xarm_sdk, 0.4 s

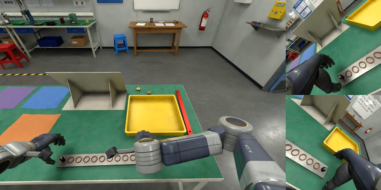R 368 9 93, 0 0 -100, 100 4 0, 96, tips 15 -12 123, 21 106 124, 4 106 125, -13 107 122, -28 104 102. L 361 363 91, 1 -1 -100, -100 -3 -1, 62, tips 15 -8 124, 21 -86 126, 4 -85 125, -13 -87 121, -28 -88 109. Base. Head 0 40. Camera 117 2 615, 76 0 -65, 0 -100 0
right.set_servo_cartesian([368.2, 8.6, 92.5, -179.8, -0.2, 92.1])
right.set_gripper_position(850)
right.move_thumb(15.0, -12.1, 123.1)
right.move_index(21.1, 105.7, 124.2)
right.move_middle(4.0, 106.3, 125.3)
right.move_ring(-12.5, 106.7, 121.6)
right.move_little(-28.1, 104.4, 102.2)
left.set_servo_cartesian([360.7, 363.3, 91.3, -179.2, -0.4, -88.3])
left.set_gripper_position(552)
left.move_thumb(14.6, -8.2, 124.3)
left.move_index(21.0, -85.5, 125.6)
left.move_middle(3.9, -85.5, 125.2)
left.move_ring(-12.6, -86.5, 121.4)
left.move_little(-27.7, -87.9, 109.3)
base.move(0.0, 0.0, 0.0)
head.move(0.1, 40.1)

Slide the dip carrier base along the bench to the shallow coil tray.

right.set_servo_cartesian([368.2, 9.9, 87.3, -179.8, -0.2, 92.1])
right.set_gripper_position(684)
right.move_thumb(15.1, 1.2, 124.4)
right.move_index(21.1, 91.0, 125.8)
right.move_middle(4.0, 92.8, 125.3)
right.move_ring(-12.5, 93.0, 121.7)
right.move_little(-28.1, 94.4, 106.8)
left.set_servo_cartesian([359.6, 364.1, 87.1, -179.2, -0.3, -88.3])
left.set_gripper_position(333)
left.move_thumb(14.6, -21.3, 124.3)
left.move_index(21.0, -73.2, 125.7)
left.move_middle(3.9, -72.1, 125.3)
left.move_ring(-12.6, -73.0, 121.5)
left.move_little(-27.7, -75.0, 109.5)
